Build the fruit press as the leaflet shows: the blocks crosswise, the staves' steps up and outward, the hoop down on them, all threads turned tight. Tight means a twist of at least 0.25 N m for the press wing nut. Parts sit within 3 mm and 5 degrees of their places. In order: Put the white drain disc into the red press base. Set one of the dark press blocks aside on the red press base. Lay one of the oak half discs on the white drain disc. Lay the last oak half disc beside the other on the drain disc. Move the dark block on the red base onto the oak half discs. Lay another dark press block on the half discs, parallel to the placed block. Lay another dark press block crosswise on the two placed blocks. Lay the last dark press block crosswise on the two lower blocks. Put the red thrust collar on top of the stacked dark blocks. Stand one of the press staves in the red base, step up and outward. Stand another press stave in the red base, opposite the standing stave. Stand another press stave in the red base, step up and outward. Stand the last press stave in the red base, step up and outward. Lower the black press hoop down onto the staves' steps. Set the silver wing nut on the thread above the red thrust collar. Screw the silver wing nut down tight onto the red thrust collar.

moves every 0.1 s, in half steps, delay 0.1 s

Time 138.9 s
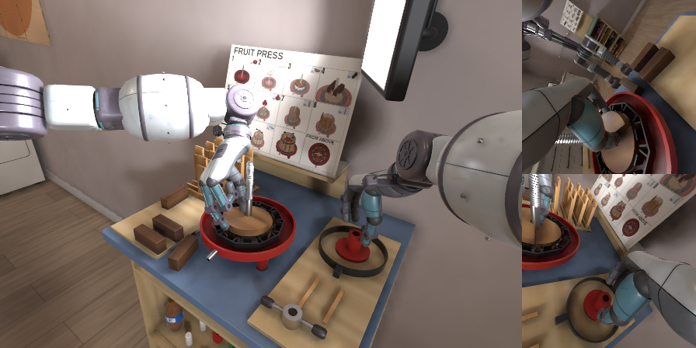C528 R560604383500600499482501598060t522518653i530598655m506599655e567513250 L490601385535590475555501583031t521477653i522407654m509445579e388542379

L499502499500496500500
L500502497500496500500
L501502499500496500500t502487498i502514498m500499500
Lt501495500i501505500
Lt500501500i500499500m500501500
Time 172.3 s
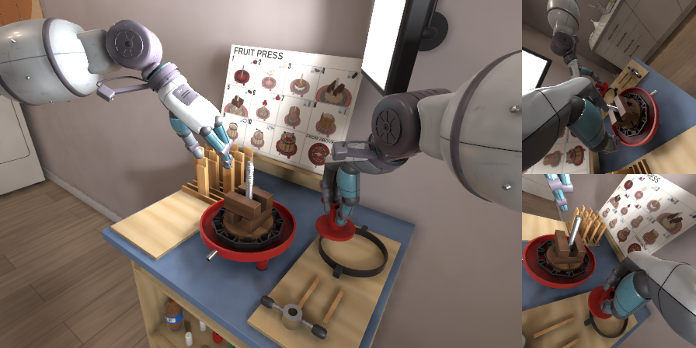C528 R536579369501600500482500598021t521537653i530577654m505579655e574498237 L474567402522593529418502557033t521480653i521407655m509446593e336533377

R414408505t501514496i499492497m501494497e498456520 L490486615497500503500t500491500i500505500
R410412521t501513497i499493498m501495498e490458540 L505500616497500503500t500498500i500504500
R408420532e484462556 L514512615t500497500i500502500
R410424548t501514496i500492498m500494498e476464570 L525518612500500503500t500499500
R412434558e470468581 L533526609500500503500t501492499i501507499m500500498
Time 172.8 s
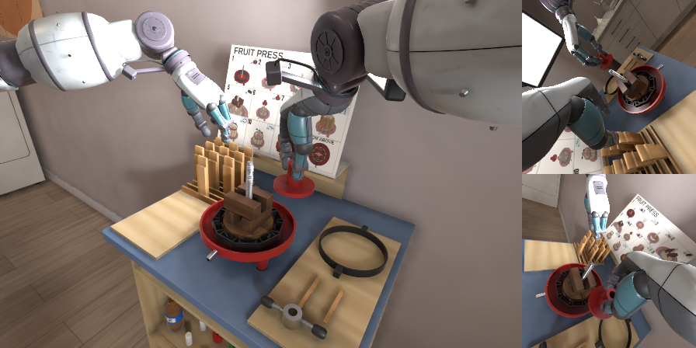C528 R514559376500600500482500598022t521537653i530578655m506579655e571487248 L476568430521594526418502558025t521474653i522412655m509446593e349532381

R415454563e463478585 L547538600499498504500t500498500i500501500m499500500
R423476560t501512497e463488580 L559546589t500496499i500504499
R447502541e473502556 L564548569502500504500t500502500i500497500
R474520520e484512529 L560550547502500504500m500500501
R493514505e495510509 L548534528
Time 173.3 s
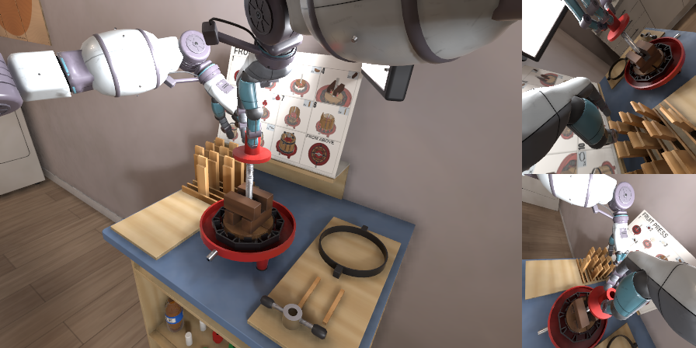C528 R498555389500600499482501598022t521537653i530578655m506579655e563486266 L490581451518596523419502558021t522471653i523414654m508446593e378533384

Re499500501 L533516514
L514512502
hold
hold
hold
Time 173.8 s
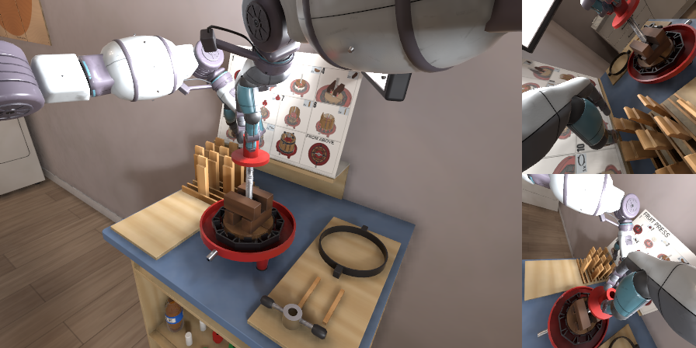C528 R497555388500600500482500598022t521536653i530578655m506579655e563486266 L494583453518595524418501558022t522471653i523413654m508446593e384532384

hold
hold
L501498499
L501498499
hold
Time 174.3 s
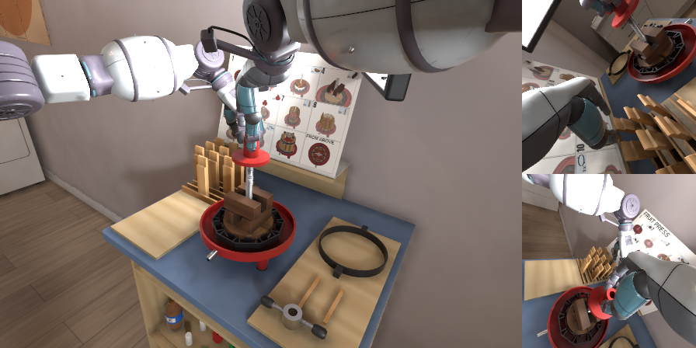C528 R497556388500600500482500598022t521536653i530578655m506579655e563486266 L495583453518595525418500558022t522471653i523413654m508446593e384532384

hold
hold
R500506497
R500514494
R500520494501500499500
R499526499
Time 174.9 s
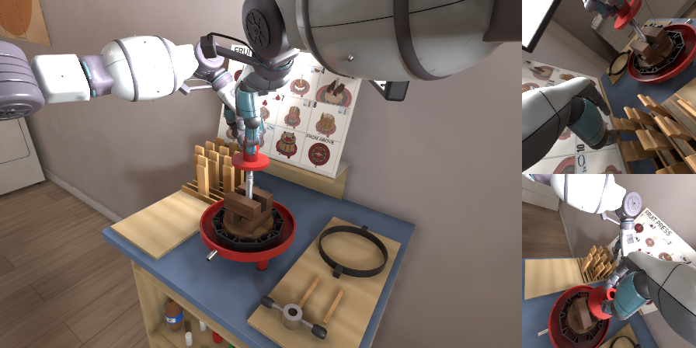C528 R498559388501600500482500598022t521536653i530578655m506579655e563488265 L495583453518595525418500558022t522471653i523413654m508446593e384532384

R500544500t502512497i499493498
R500560500e496532504 L500500500
R500564500e496532504
R500558500e496530504
R500542500e497524503
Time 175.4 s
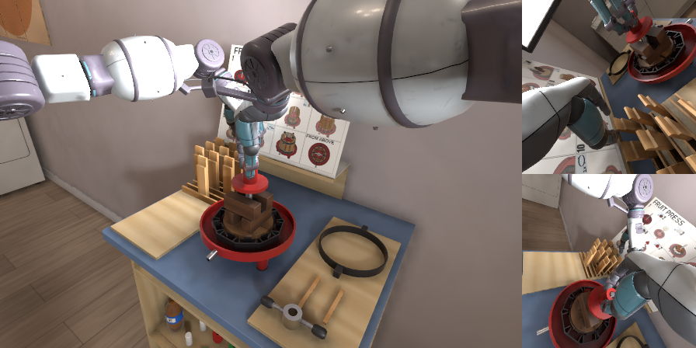C528 R497574388501600500482500598022t522536653i530578655m506579655e562496266 L495584453518595525418500558022t522471653i523413654m508446593e384532384

R499526499t501509498i500494498m500496498e497514500
R500510500t500503499i500498499m500499499
Rt500499500i500501500m500501500
hold
Rt500499500i500501500m500501500
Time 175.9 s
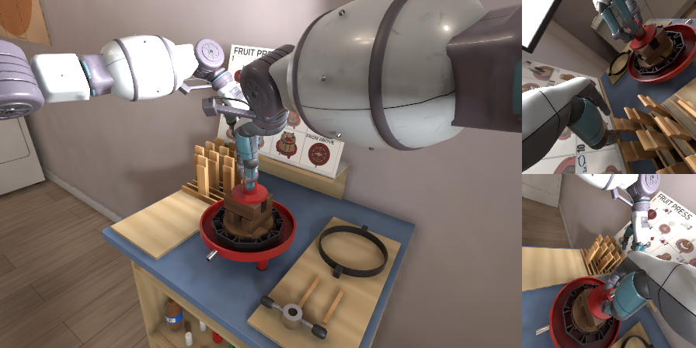C528 R497578388501600500482500598025t522535653i530579655m505580655e561498266 L495584453518595525418500558022t522471653i523413654m508446593e384532384

Rt500499500i500501500m500501500
Rt500497500i500503500m500503500
Rt500493500i500507500m500507500
Rt500492500i500509500m500508500
Rt500495500
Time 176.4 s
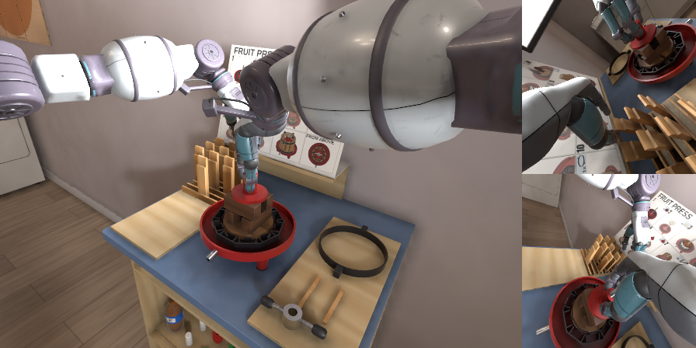C528 R497578388501600500482500598038t522528653i530586655m505587655e562498266 L495583453518595525418500558022t522471653i523413654m508446593e384532384

hold
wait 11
R500498500
R500492500
R500484500 L500502500
R500468500 L500510500
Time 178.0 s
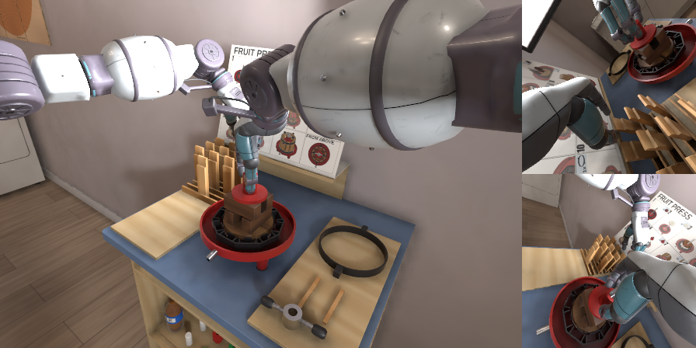C528 R497576388501600500482500598042t522526653i530589655m505589655e562497266 L495584453518595525418500558022t522471653i523413654m508446593e384532384

R501454499t500499500i500501500m501501500 L500520500500498500500
R505444491t500496500i500505500m501505500 L500524500
R510440480t500492500i500508500m500508500e515462478 L499524499500498500500t500499500
R520436469499498501500t500490500i500510500m500510500e520458467 L499516499500498500500t500495500i500503500
R529434459t500489500i500510500m500511500e525460452 Li500506501
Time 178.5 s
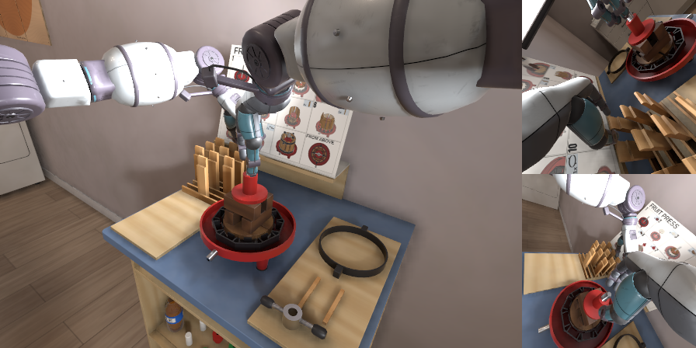C528 R500561384501600500482500598057t522519653i530597655m506597655e565489261 L495589453517595525417501556020t522470653i523413654m508446593e384535383

R539442452499496501500t500489500i500511500m500511500e527468441 Li501508501
R547456446499494501500t500488500i500511500m500511500e528476434 Lt500497500i500503500
R557478444499492501500t500488500i500511500m500511500e528490428 Lt500498500i500503499
R561502445499490501500t500488500i500511500m500511500e525502428 L500498500t501491498i501508498m500500497
R564522450499488501500t500489500i500511500m500511500 L501486501t501485496i502515496m500501496
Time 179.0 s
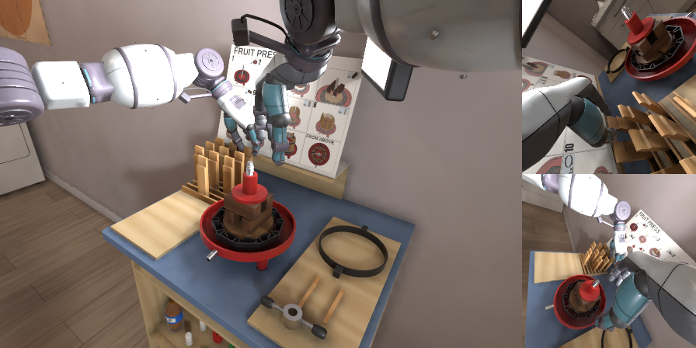C528 R511552371500600500477500597090t522503654i530613655m506613655e572484243 L495589453518595525417501556015t522467653i523418655m508446593e384535383

R565536459499490499500t500489500i500510500m500511500 L504470498500496500500t501483495i502516495
R565546470499492499500t500490499m500510500 L513452482500484500500t501483495i502517495m500500496
R563552482499492501500t500490497i500509497m500510498 L525438463500470500500m500500496e461488507
R559560492499494501500t500490496i500511496m500511497 L536434449500458500500t502483496m500500496
R558564502500496500500t500490495i500513494m500511495e501528493 L545434439500448500500m500500496
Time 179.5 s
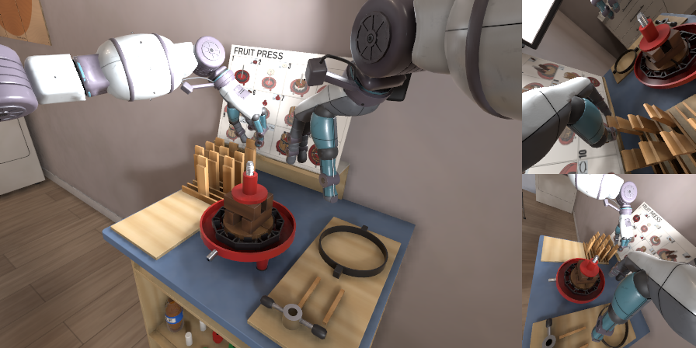C528 R530565362499600499467500595119t521483651i530631652m506632653e575492232 L500575447511595528407500538013t521466653i523419654m508446586e377532385

R556568510499496499500t500489493i500512493m500511493e499528504 L548440433499444499500
R552568517t499489493i500511492m500511492e495532512 L548442433499444499500m500500496
R546570523t503488493i500511492m500511492e491536519 L545448436500444500500
R544568529501498499500t499489492i500511491m500511491e490536523 L544452434501442499500m500499497
R541572529t500493494m500507494e489540530 L542464430500442500500
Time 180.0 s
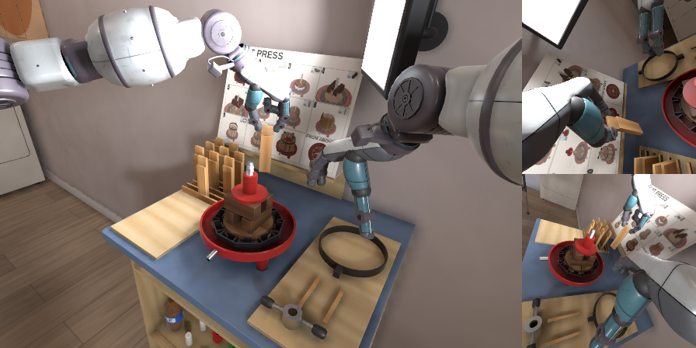C528 R542581366499600499465501594119t523468642i530647642m506648643e573501236 L510561431497595531400499491013t521466653i523419654m509446581e379529386

R538572532e487542532 L541470429500442500500
R540566536t500499498e482540535 L539474430500442500500m500499499
R538568535e480542536 L534486428500444500500
R537566534e478544536 L529498424500444500500
R533566533e476546538 L521514421499442501500
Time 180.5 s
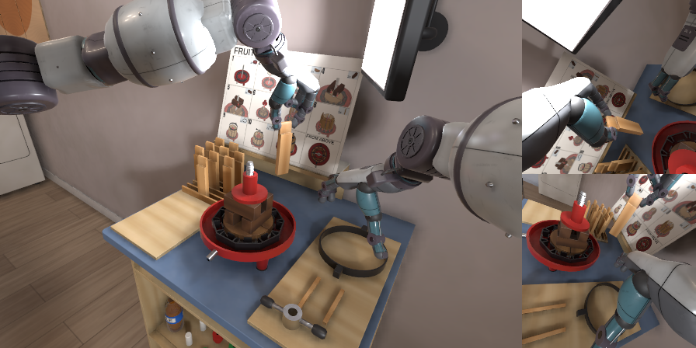C528 R553600375499600499464501593119t522462636i530653637m506653638e568513246 L520555411483595525419501441014t521466653i523419654m508444579e398531383

R530552530e479536532 L509520419500442503500
R524544522e481528526 L498532417500444503500
R515530513 L486540417500446503500
R509512508 L478542426499450504500e543524471
R503506503 L476548449499466504500e518504489
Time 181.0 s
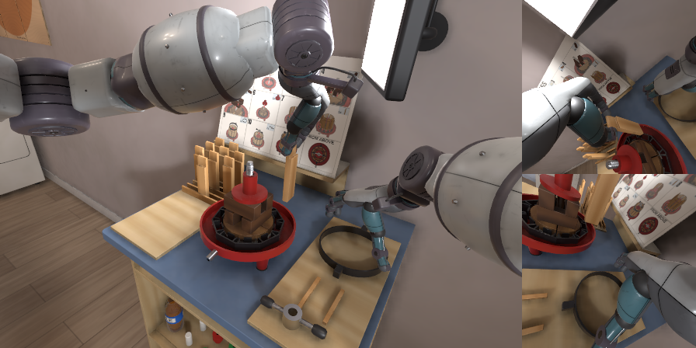C528 R560612381499600499464501593119t522462636i530653637m506653638e564520253 L519563387473595512463501407014t521466653i523419654m508444579e413539374

R500504500 L480550474499480504500e499494504
L485540492e493498505
L494524497e496504499
R501498501 L500508500e499502499
hold
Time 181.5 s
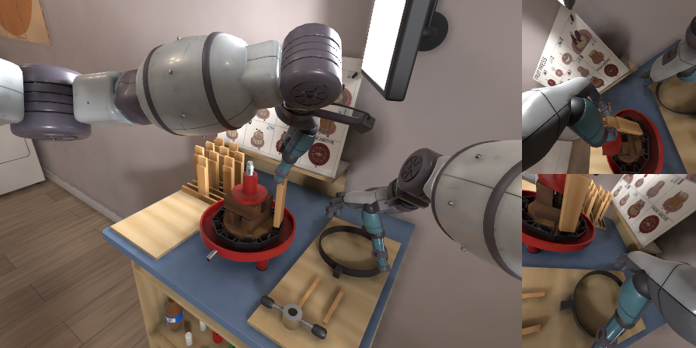C528 R560613382500600499464501593119t522462636i530653637m506653638e564520253 L516571383470595509471500404014t521466653i523419654m508444579e413539375

L499504499
hold
hold
hold
hold
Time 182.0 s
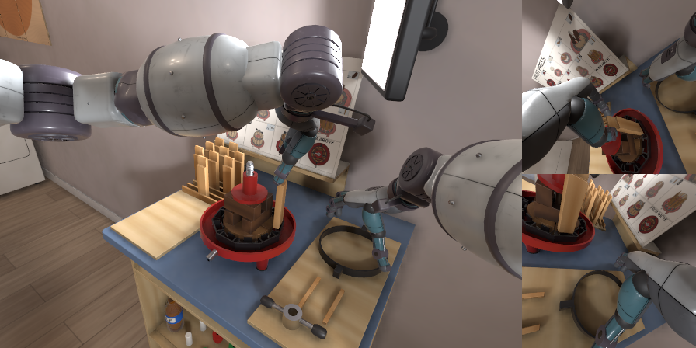C528 R560613382500600499465501593119t522462636i530653637m506653638e564521253 L515571383470595509471500404014t521466653i523419654m508444579e412539375

R499500501 L499500501
hold
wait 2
L500502500500498497500
L499502499
L497502500501498499500
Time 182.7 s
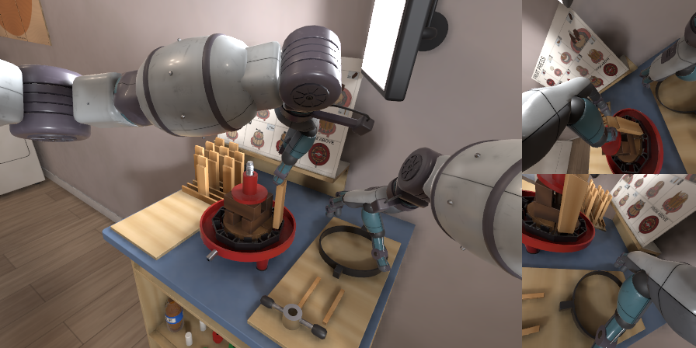C528 R559613382500600499465501593119t522462636i530653637m506653638e564521253 L515572383471595509472500404014t521466653i523419654m508444579e412540375

L499502501
L500504500
L501504499
L500506500
L500508500
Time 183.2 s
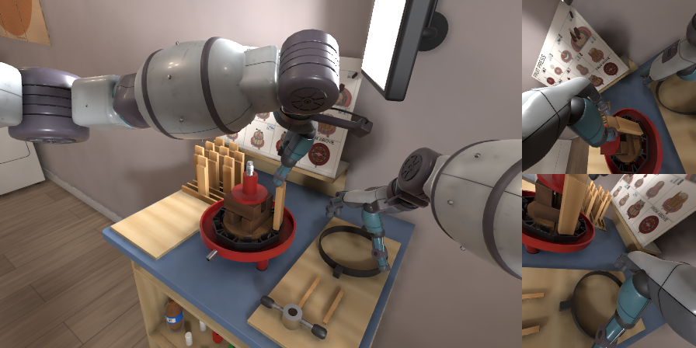C528 R559613382500600499465501593119t522462636i530653637m506653638e564521253 L515573383471595509472501404014t521466653i523419654m508444579e412540374

L500510500
L500510500
hold
hold
hold
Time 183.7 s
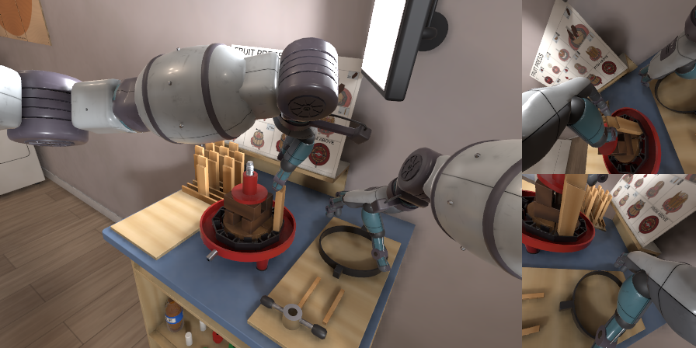C528 R559613382500600499465501593119t522462636i530653637m506653638e564521253 L515575383471595509472501404014t521466653i523419654m508444579e411541374

hold
L500508500
L500514500
L500518500
L501516499t503487497i502512497
R500500500 L501510499t501496499i501504499
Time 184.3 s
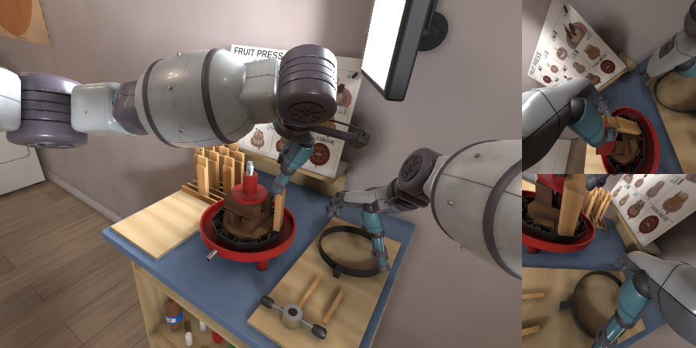C528 R559613382500600499465501593119t522462636i530653637m506653638e564521253 L515578383471595509472501404014t522466653i523419654m508444579e411543373

Lt499500500i500499500
Lt500501500
Lt500501500
Lt500501500i500500499
Lt500503500i500498500
Lt500504500i499496500
hold
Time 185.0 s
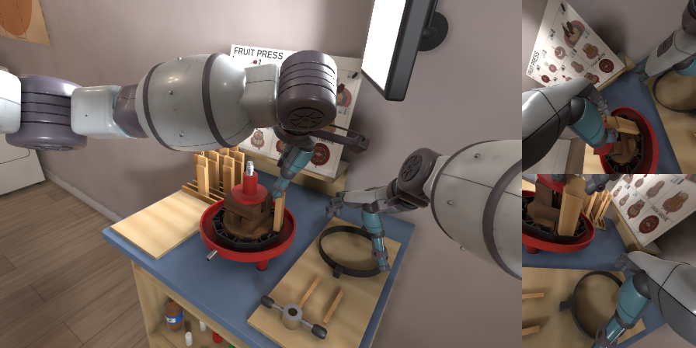C528 R559613382500600499465501593119t522462636i530653637m506653638e564521253 L515578383471595509472501404020t521470653i523415654m508444579e411543373

Lm500501505
L500498500i500499500m500500507
L499486501m500500507
L495472509500496497500m500499505
L479462532502484491500m500500503e484484515
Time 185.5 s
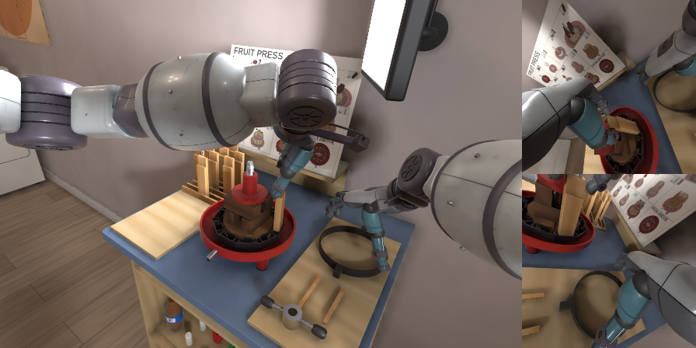C528 R559613382500600499465501593119t522462636i530653637m506653638e564521253 L515575384472596509473501404023t521472653i522413655m509445587e411542374

L463462558505470486500m500500503e467472524
L451474586508458480500m500500503e456478525
L448488601507454477500e453494516
L445502604507454477500m500500502e452510508
L448500607510454477500e458510505
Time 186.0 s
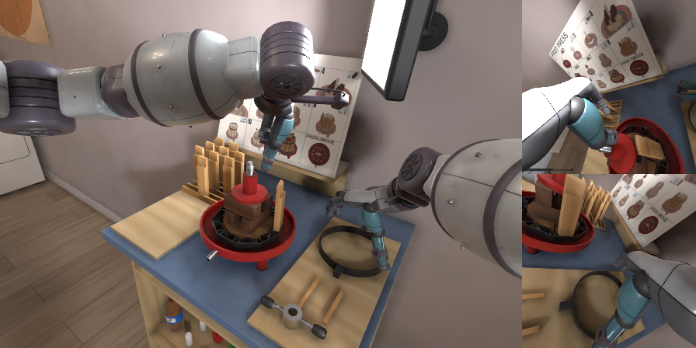C528 R559614382499600499464501593119t522462636i530653637m506653638e564521253 L503570407487599507511508401023t521472653i522413655m509445591e400539379

L450502606510454477500m500501502e465508503
L449506603510456477500e469508501
L447506603510456477500e472508501
L447508603509456478500e477508501
L447518603508458480500e482508499
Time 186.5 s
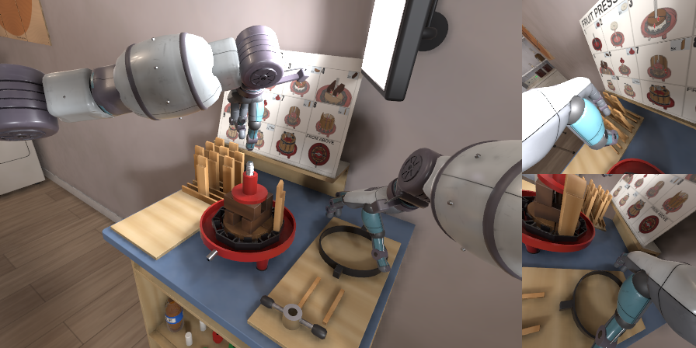C528 R559613382500600499465501593119t522462636i530653637m506653638e564521253 L491571432503599512549509413022t521472653i522413655m509446592e391541379

L448522601509462481500e483506498
L445526599511464483500e483506498
L445534593509468484500e489508498
L450540584508474485500e491508498
L458534573506478487500e496504499
